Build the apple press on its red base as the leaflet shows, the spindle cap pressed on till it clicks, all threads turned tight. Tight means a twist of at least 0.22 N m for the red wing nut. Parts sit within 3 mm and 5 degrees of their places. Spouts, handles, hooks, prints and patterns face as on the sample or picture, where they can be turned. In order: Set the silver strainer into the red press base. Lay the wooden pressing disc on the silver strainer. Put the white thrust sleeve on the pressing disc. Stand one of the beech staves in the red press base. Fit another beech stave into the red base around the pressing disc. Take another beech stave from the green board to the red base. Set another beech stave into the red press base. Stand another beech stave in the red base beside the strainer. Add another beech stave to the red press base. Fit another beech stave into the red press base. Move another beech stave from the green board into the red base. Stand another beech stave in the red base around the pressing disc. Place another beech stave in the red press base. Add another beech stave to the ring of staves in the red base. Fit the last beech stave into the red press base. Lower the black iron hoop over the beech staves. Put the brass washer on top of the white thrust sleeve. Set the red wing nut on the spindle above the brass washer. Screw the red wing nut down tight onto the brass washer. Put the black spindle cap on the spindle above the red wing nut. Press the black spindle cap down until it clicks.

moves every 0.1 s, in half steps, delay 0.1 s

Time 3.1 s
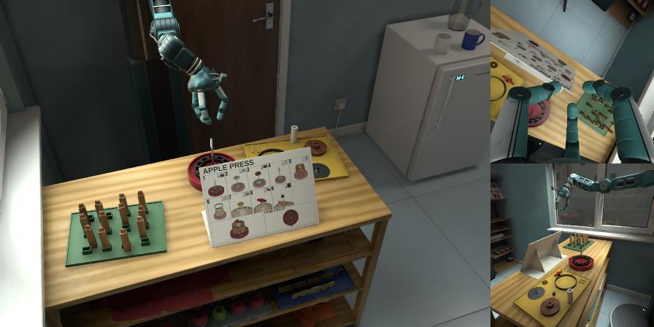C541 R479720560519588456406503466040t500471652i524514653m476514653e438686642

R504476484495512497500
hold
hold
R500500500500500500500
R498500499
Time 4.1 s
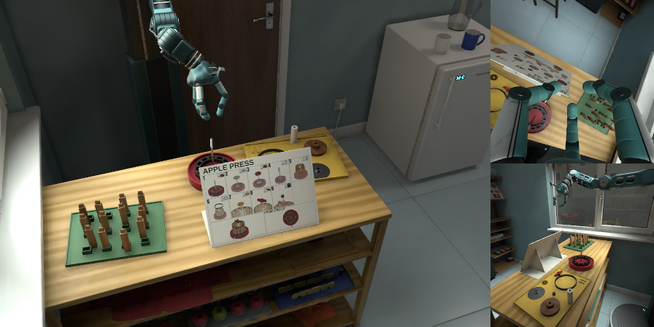C541 R478718558517587454404504472040t500471652i524514653m476514653e438687642

R430524518501510503500
R408530523503512504500
R394534527503512504500
R392532528503514504500
R391536530503514504500
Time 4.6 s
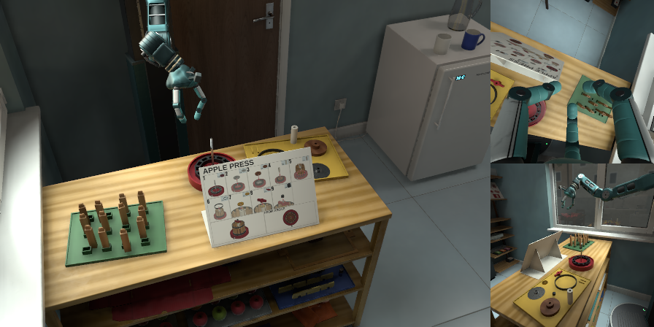C541 R453726564509588453401501483040t500471652i524514653m476514653e427707645

R391536530504514504500
R392536528504514504500
R392534528504514504500
R392536528503514504500
R392536528503514504500
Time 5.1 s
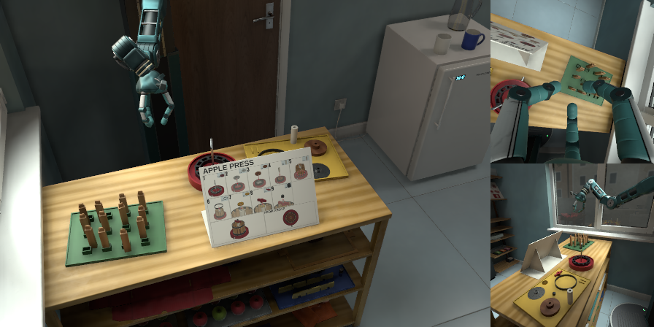C541 R427734571502589455400499494040t500471652i524514653m476514653e413719651

R392536528505514503500
R392534528505514503500
R392534528504514504500
R392536528503514504500
R392534528503514504500
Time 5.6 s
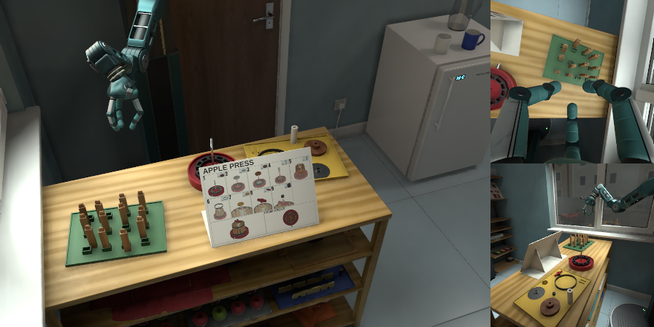C541 R399743578494591458400496506040t500471652i524514653m476514653e400725657

R392536528503514504500
R392534528504514504500
R392536528505514503500
R390536527505514503500
R392534528504514502500
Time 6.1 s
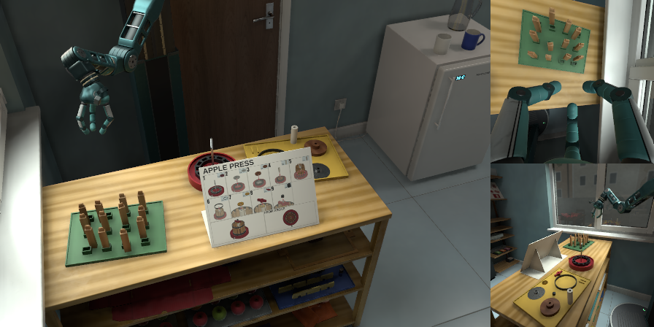C541 R370753585487592463402494518040t500471652i524514653m476514653e388727663

R394532527503514504500
R402530524503512504500
R423524519503510504500
R447518516
R474508507502504501500
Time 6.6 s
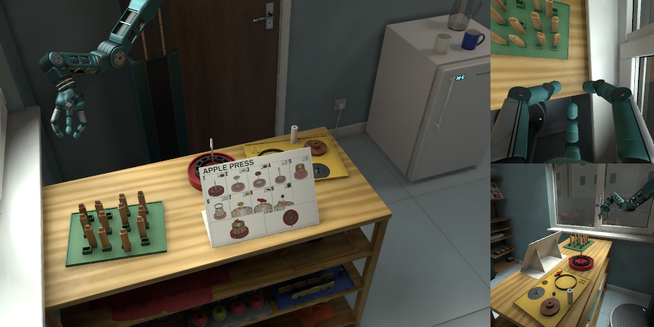C541 R348760590482592466404491527040t500471652i524514653m476514653e378724666

hold
hold
hold
hold
R500500500
B500500502
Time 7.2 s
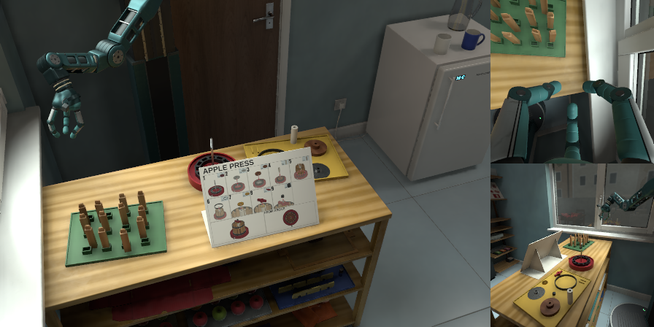C541 R347760591482593467404491528040t500471652i524514653m476514653e378723666

B500500509
B500500519
R503500499 B500500531
B500500541
R504500500 B500500550
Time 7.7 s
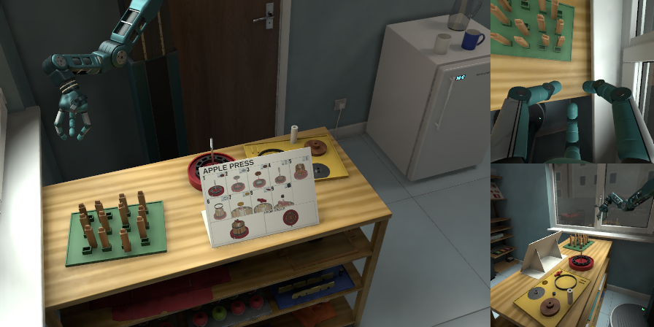C541 R359760586484593465402491520040t500471652i524514653m476514653e384723664

B500500557
R503500499 B500500565
B500500571
B500500577
R502500501 B500500581
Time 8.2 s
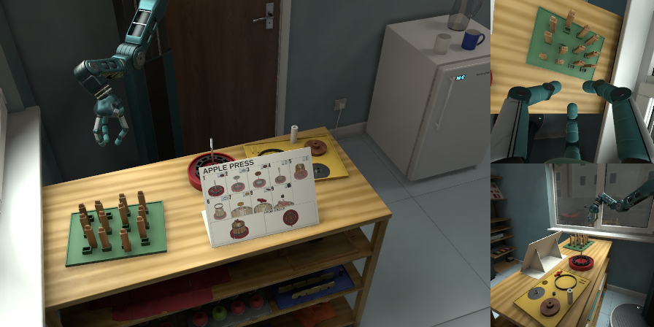C541 R397760578493593463400491497040t500471652i524514653m476514653e403723660

B500500584
B500500586
B500500586
B500500584
B500500582
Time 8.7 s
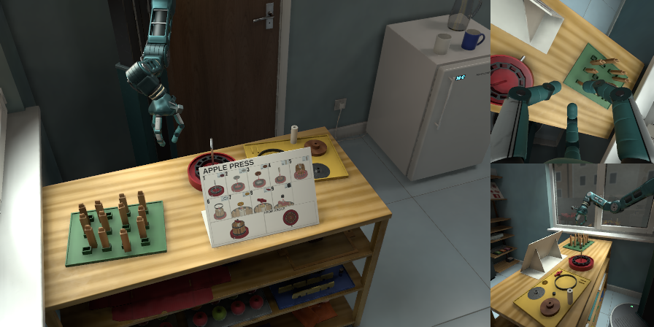C541 R447760582504593462406491468040t500471652i524514653m476514653e428723662

B500500578
B500500573
B500500567
B500500560
B500500551
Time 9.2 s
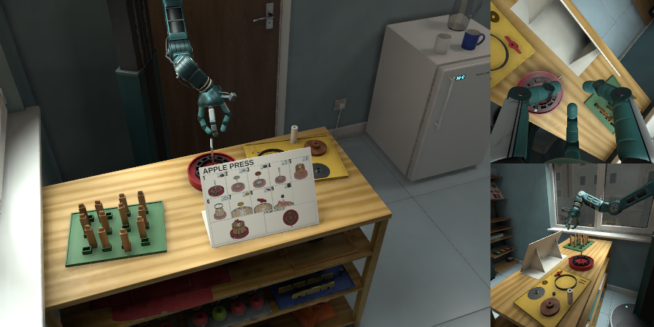C541 R486760597513593465417491445040t500471652i524514653m476514653e448723669

R498498499 B500500542
B500500532
R496500498 B500500522
B500500511
R496500498 B504500507
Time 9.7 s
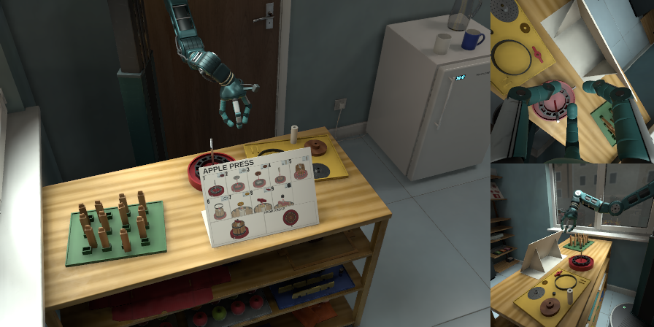C541 R501760605517593466423491436040t500471652i524514653m476514653e455723673

B514500514
B528501529
R512502504 B542502544
B553503554
B561503561
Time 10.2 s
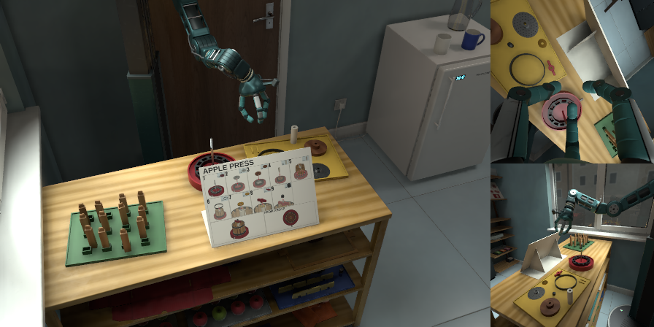C541 R530760616522592469431492428040t500471652i524514653m476514653e478723678

R509502505 B565504565
B565504566
B561503562
B553503554
B543502545
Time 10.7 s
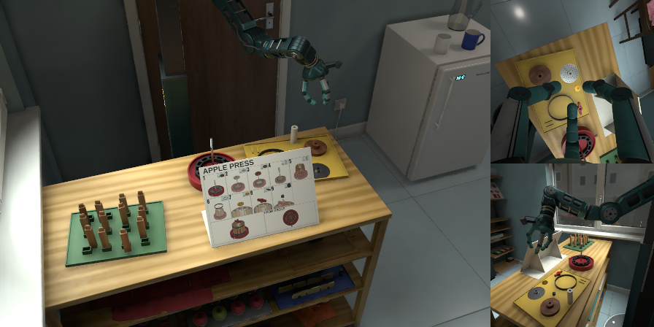C541 R589760647527593474449491415040t500471652i524514653m476514653e523723696

R495498497 B531501532
B517501515
R488496492
hold
hold
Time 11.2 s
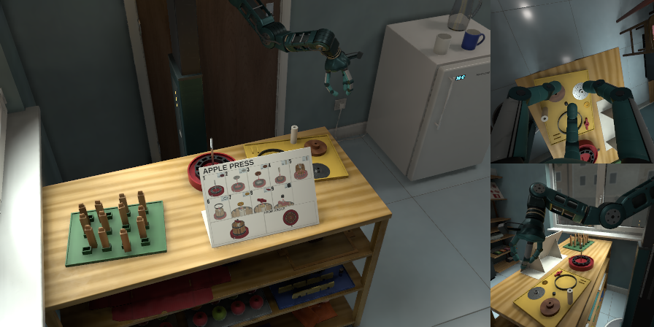C541 R602760657529593475454491412040t500471652i524514653m476514653e534723702

hold
hold
hold
hold
hold
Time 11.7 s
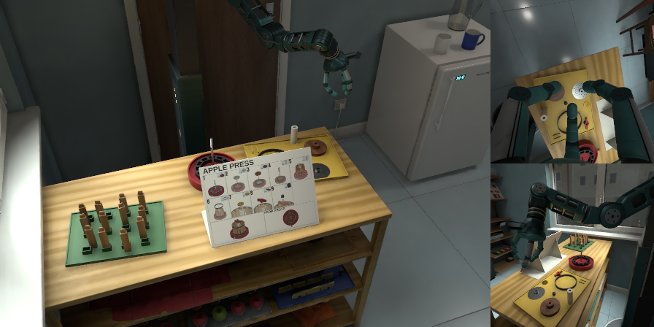C541 R602760657529593475454491412040t500471652i524514653m476514653e534723702

hold
hold
R496504491498506499500 B500500500
R488510478498516499500
R476518463497526496500
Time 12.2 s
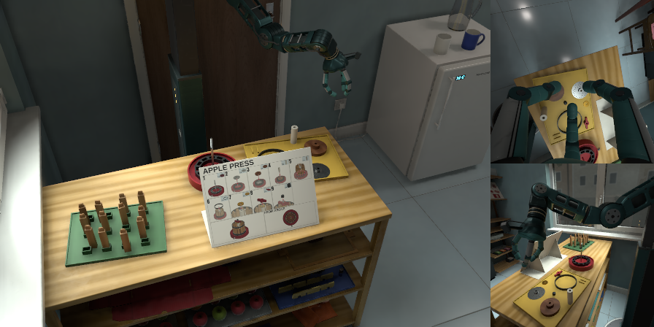C541 R601761655528592474450491414040t500471652i524514653m476514653e533724702

R469520451496532496500
R464524443496536496500
R465524442495540497500
R465526442493540496500
R465526444493540496500
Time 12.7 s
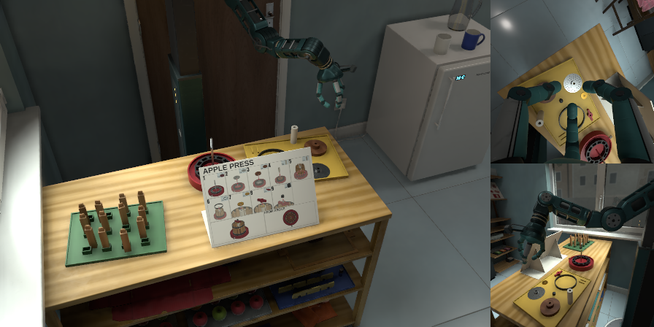C541 R592767641521590462425490435040t500471652i524514653m476514653e527729702

R465524442493540496500
R465526442494540499500
R465524444494538499500
R468522448494534499500
R476518459494528499500
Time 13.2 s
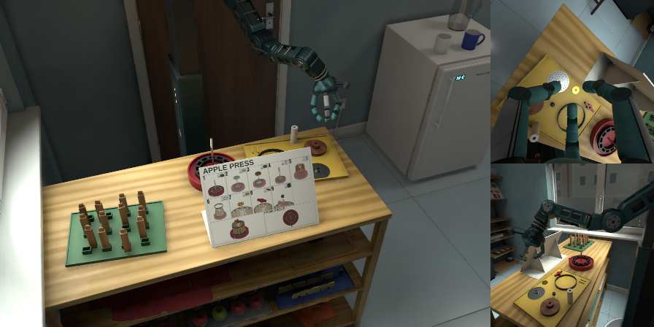C541 R583773626508588453407489464040t500471652i524514653m476514653e524729700

R485512472496520500500
R491504487
R496500496
R500498500498500499500
hold
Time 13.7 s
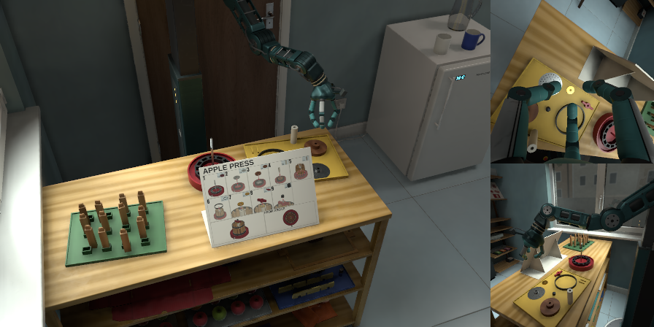C541 R581775622503587450404488473040t500471652i524514653m476514653e524729699

hold
hold
R499508502e500506500
R499518502e500516500
R500530500e500530500
R500540500e501540498
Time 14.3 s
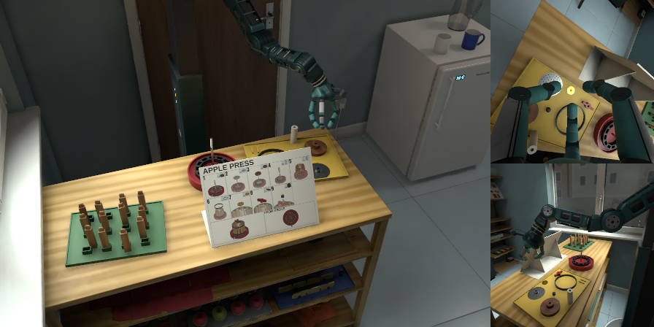C541 R581777622503587450404488473040t500471652i524514653m476514653e524732700

R500550500e500544500
R500552500e500544500
R500548500e500544500
R500544500e500544500
R500542500e500544500
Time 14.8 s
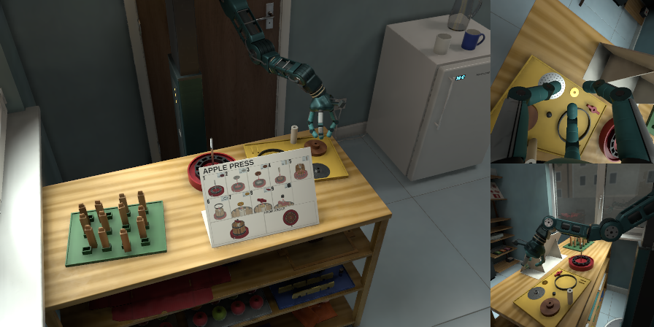C541 R581789622503587450404488473040t500471652i524514653m476514653e524743700

R500542500e500544500
R499544502e500544500
R499542502e500542500
R500542500e500540500
R500538500e501540498
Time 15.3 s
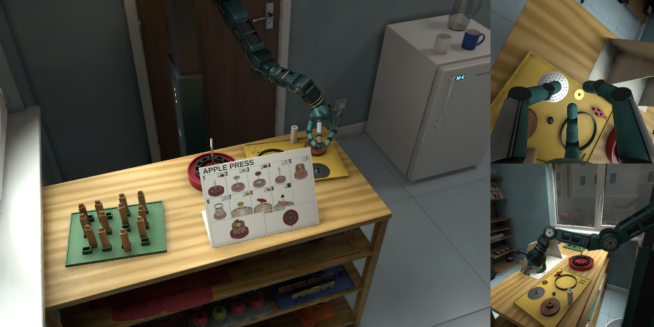C541 R581800622503587450404488473040t500471652i524514653m476514653e524754700

R500540500e500542500
R500540500e500544500
R500546500e500544500
R500542500e500544500
R499542502e500544500
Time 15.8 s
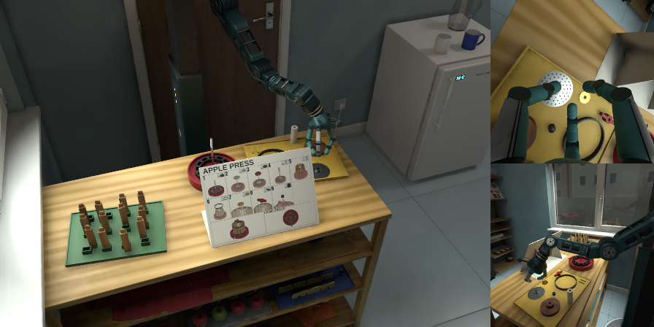C541 R581811622503587450404488473040t500471652i524514653m476514653e524765700

R499540502e500542500
R500536500e500540500
R500524500e503536499
R500510500
hold
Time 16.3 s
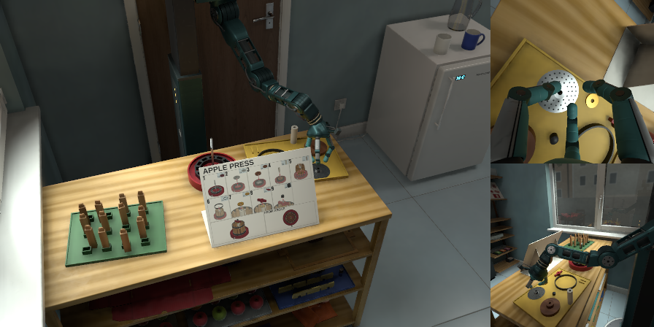C541 R581820622503587450404488473040t500471652i524514653m476514653e524775700

hold
hold
hold
R502516501
R502530501
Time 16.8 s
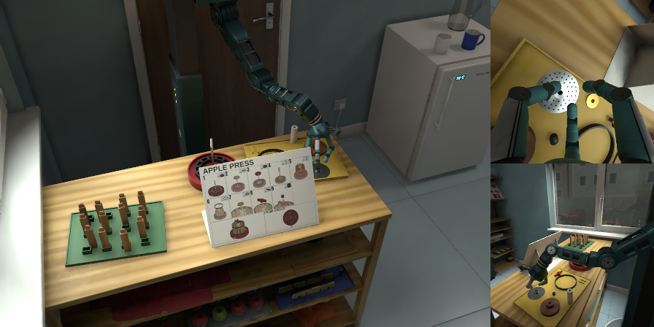C541 R581821622503587450404488473040t500471652i524514653m476514653e524774700

R502542501
R500542500
R500540500
R500532500
R500518500
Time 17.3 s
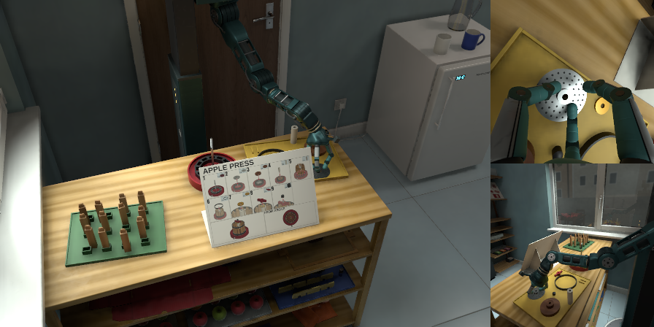C541 R581830622503586450404488473039t500471652i524514653m477513652e524774700

hold
Rm497502501
R502506501502500501500m496502501
Rm495503501
R501506503m495503502
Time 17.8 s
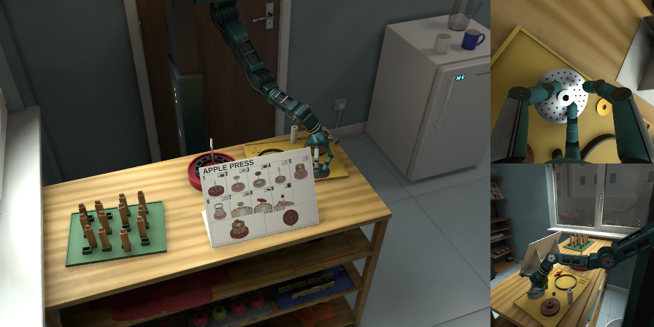C541 R581831622503587450404488473038t500471652i524514653m478513651e524774699

R501506503500500500500m494503502
hold
Rt500502500i497498500m498501502
Rt500504501i495497500m501499502
Rt500504500
Rt500505500i495497500m502499501
Rt500506500m498501501
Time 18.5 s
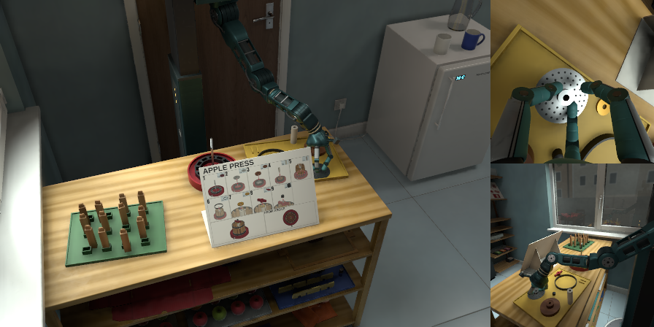C541 R581831622503586450404488473031t500475653i520511653m480511652e524774700

Rt500501499i498499499m500500501
Rt500504498i494497497m505497498
Rt500508496i490494495m511494496
R500502500t500511495i488493493m513493494
R496486500500502500500i492495496
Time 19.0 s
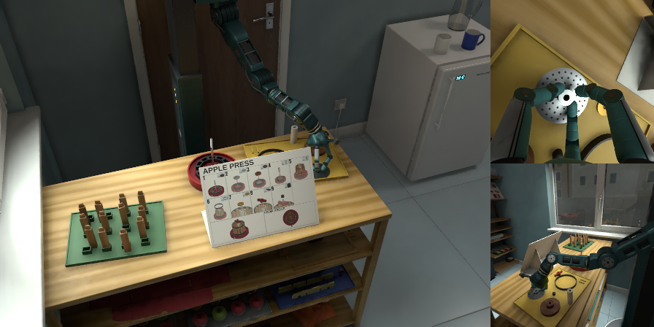C541 R581831622503587450405488473019t500477652i509505648m482510651e524774700

R485466499500504500500t500511496
R456448498500512500500t500507498i502501502m508496497
R427440499500522500500t500504499i507504504m504498499
R408438500500528500500t500505498i505503503m506497498
R405438501500532500500t500507497i501501500m508495496
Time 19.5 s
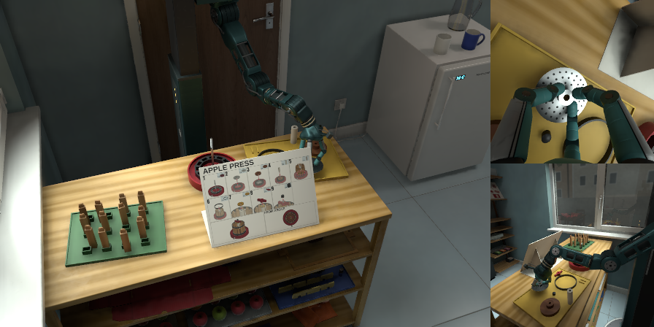C541 R568819622497587450402488486021t500478652i510506649m481511652e518781702

R402438502500534500500t500508497i497499498m510494495
R404436503500536500500t500508497i496498498m512494495
R404436503499538502500t500509496i496498498m513493494
R404436503499538502500t500510496i496498498
R402438504502538501500m513493494
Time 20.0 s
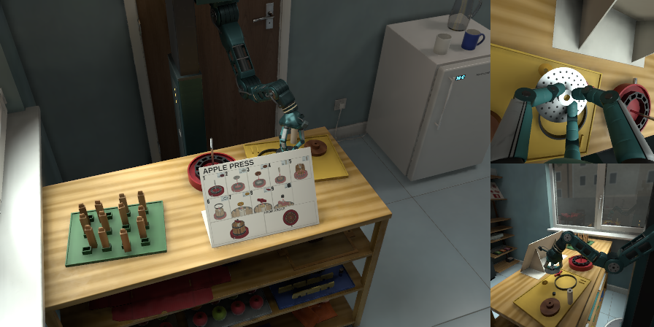C541 R543804622482586453402488516016t500478652i506503647m482511652e510785703

R400440503502538501500
R401442501499538502500
R399446500499538502500
R396450501500538500500
R395454498500538500500
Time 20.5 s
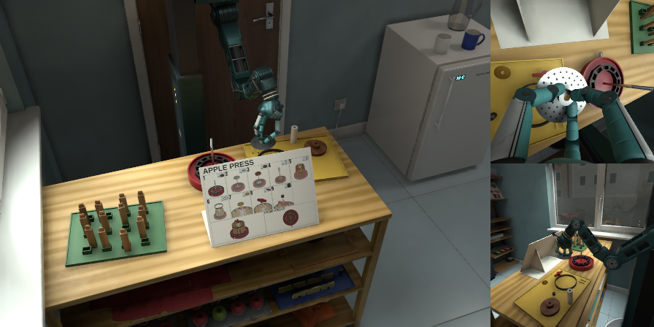C541 R517790623468587462413488547015t500478652i504502646m482511652e504783698

R394458498502536501500
R391464494501536503500
R389470493499534502500
R390476491499532502500
R393482490500528500500t500509496m514493493
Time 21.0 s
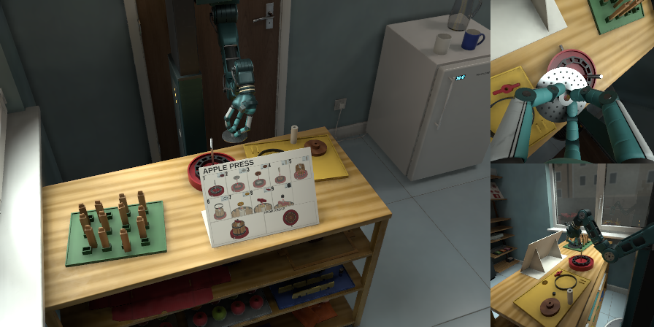C541 R489781621458587474431488572015t500478652i504502646m482511652e494779692

R400490490500524500500
R424502491500518500500
R452508493499512502500m514494493
R479508496m514494493
Rm514494493
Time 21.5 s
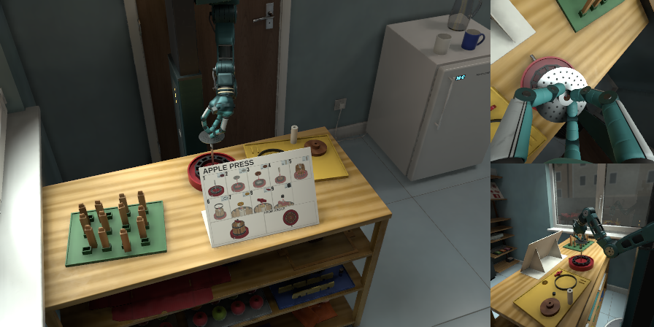C541 R471782619454587480442488581015t500478652i504502646m482510651e486778690

Rm514494493
Rm513494494
Rm513494494
R502500501503500499500m513494494
R502502501504500500500m514494494
R502504501506500501500m514494493
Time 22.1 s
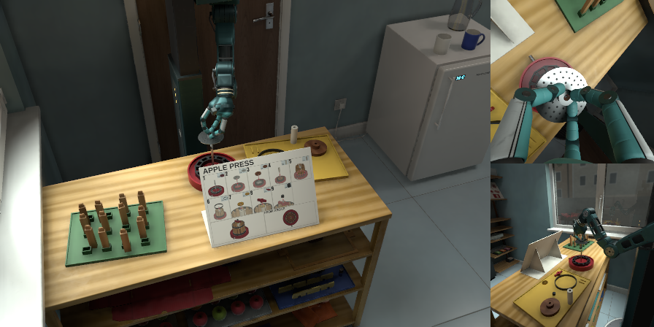C541 R472782619454587481442487581015t500478652i504502646m482510651e486778690

R500504500506500501500m514494493
R500506500m514494493
R499510502m514494493
R501512503m514494494
R500510500m514494494
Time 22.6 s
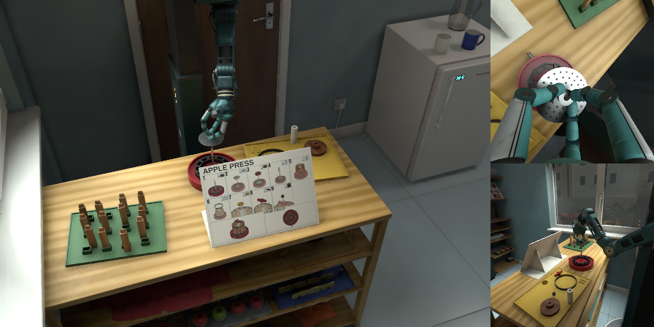C541 R472784620454587484442484580015t500478652i504502646m482510651e486778690

R500506500m514494493
Rm514494493
Rm514494493
Rm514494493
R502502501m514494493
R502516501m514494493
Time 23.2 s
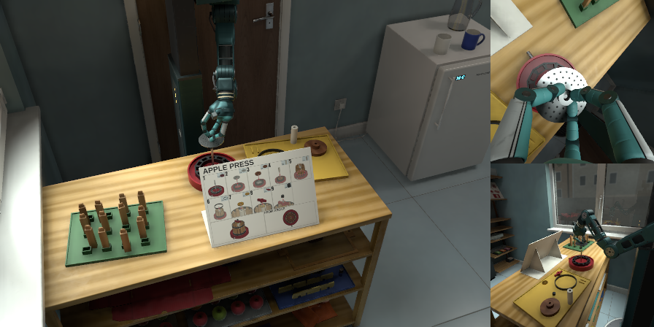C541 R472785619454587484442484580015t500478652i504502646m482510651e486778690

R501534503498500499500m514494493
R499550502m514494493
R499560502496500500500m514494493
R501566503496500500500m514494493
R501568503m514495493
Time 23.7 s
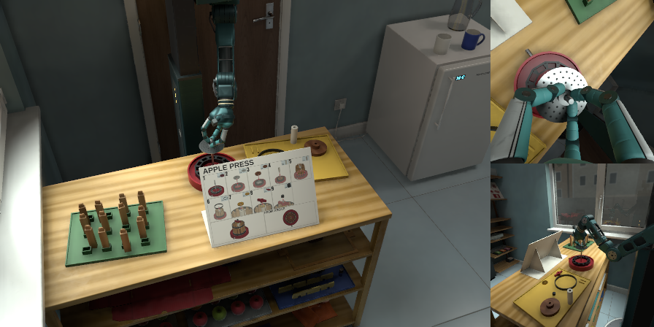C541 R471797620454587482442486580016t500478652i505503646m482510651e486786697

R502566501m514495493
R500568500m514495494
R500568500m513495494
R500566500498498499500m513495494
R502560501m514495494
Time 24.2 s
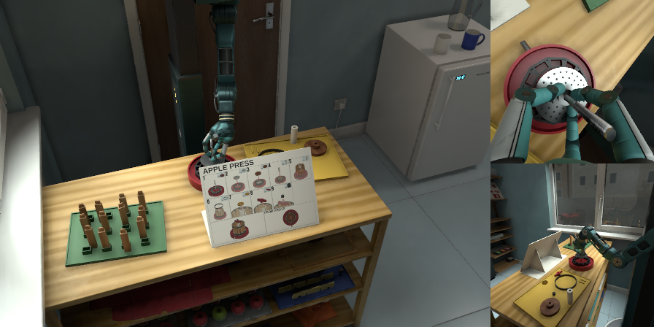C541 R471814620454587482442486581016t500478652i505503646m482510651e486792704

R501552503m514495494
R502538501m514495494
R502526501t500507497m510496495
R500512500t500502499m504499499
Rt500499500i501500500m499500500
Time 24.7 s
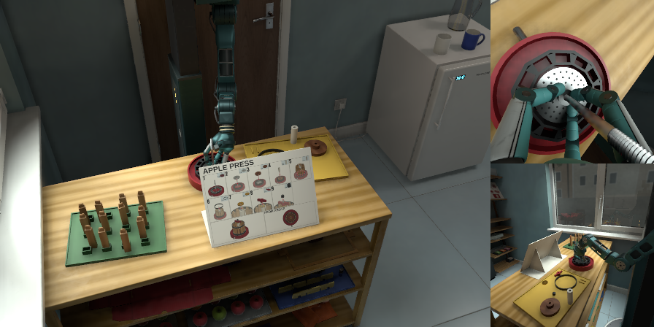C541 R472825620454587481442487580016t500478652i505503646m482510651e486794708

Rt500499500i501501500
Rt500499499i502501500m499501499
Rt500498500i503502501m498501500
Rt500497500i503502501m497502500
Rt500499500
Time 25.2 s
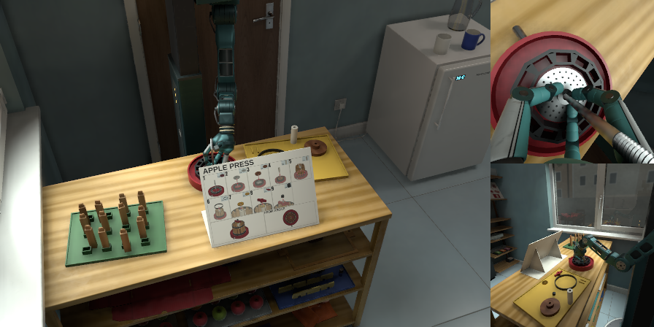C541 R472825620454587480442487580023t500474652i508505647m479512652e486794708

Ri508505502m499501500
hold
hold
hold
R502482501
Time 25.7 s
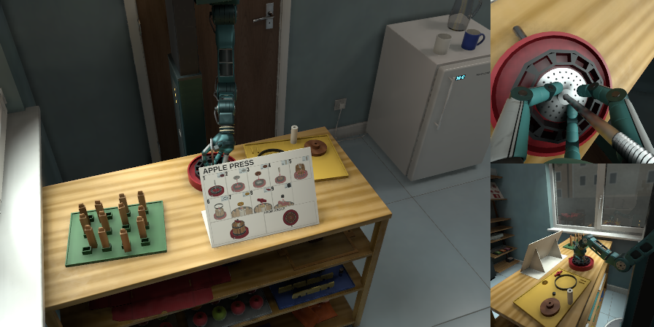C541 R472825620454587481442487580029t500474652i516509649m478512652e486794708

R502458501
R500426500i502501501
R500408500t500499501i505503503m499500501
R500394500i506503503
R500390500
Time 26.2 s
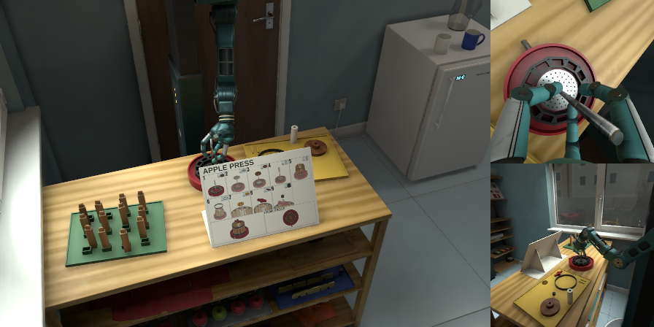C541 R472806620454587480441488580034t500473653i520511651m477513652e486789701

R504390502i503502501
R515400505t500498500i504502501m498501500
R549438518502496501500t500492500i508505501m493504500
R585480532501492503500i508504500m493504500
R605506540499488502500m494503500
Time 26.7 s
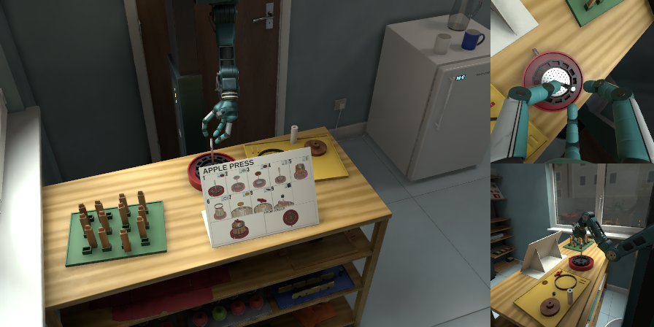C541 R481787623454587479439487578048t500467653i528516653m472516653e491783694

R608512539499488502500
R606514538500488500500
R605518535500486500500
R604520535500484500500
R604522533500484500500
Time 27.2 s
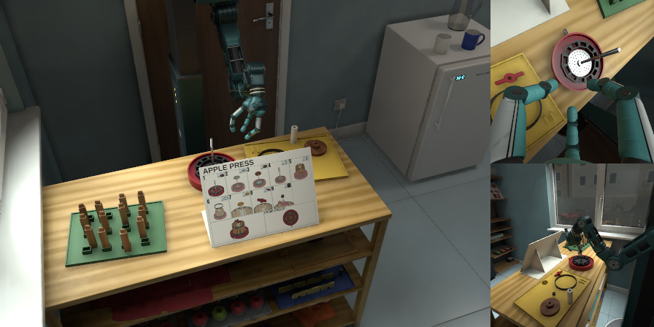C541 R508791633457586473430487570054t500465653i530518652m469518653e504787703

R606522534498484499500
R607524532498482499500
R604528533498482499500
R603530532498482499500
R603532532496482498500
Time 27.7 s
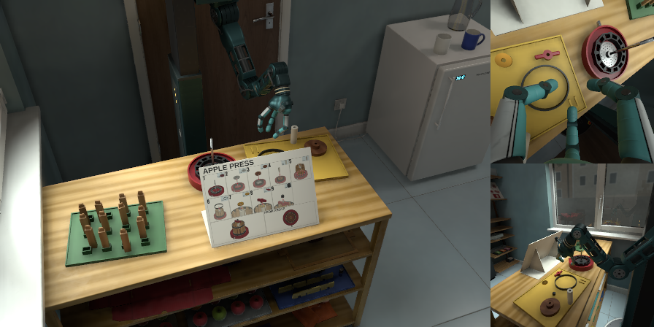C541 R535797641461585465420488559054t500465653i530518652m469518653e515790712

R603534532496482498500
R600534533498484499500
R601534535499484497500
R601536535499486497500
R598536536499486497500
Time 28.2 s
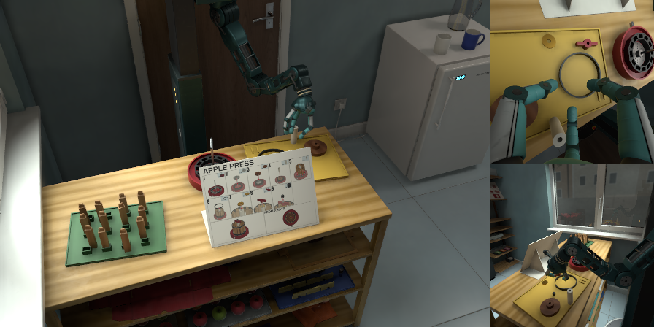C541 R561806650467585459413490548054t500465653i530518652m469518653e523790720

R594536536498488499500
R585534536498490499500
R564532528
R538526517499496497500
R515518505
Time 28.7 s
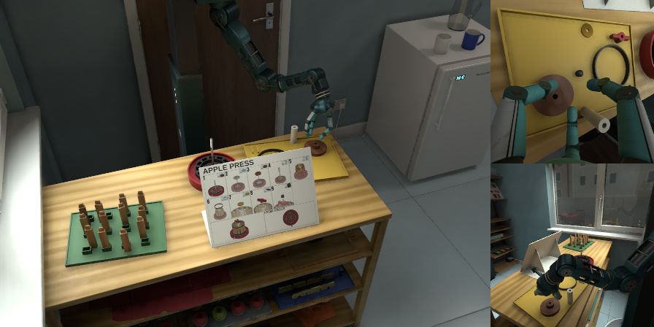C541 R581815658471585456409491541054t500465653i530518652m469518653e530788725

R504508502
hold
hold
R497512501
R497526501
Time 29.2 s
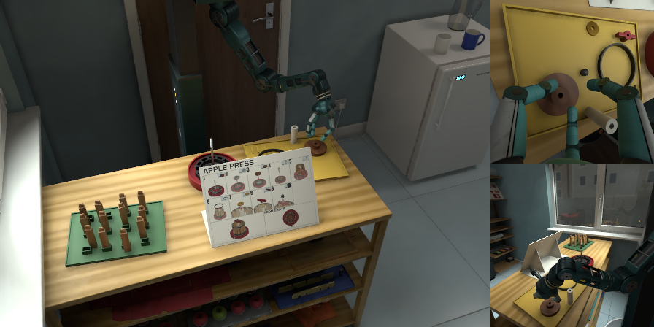C541 R581816658472585455409491541054t500465653i530518652m469518653e529789725

R496538503503498499500
R498538504
R499536502
R499530502
R500518500
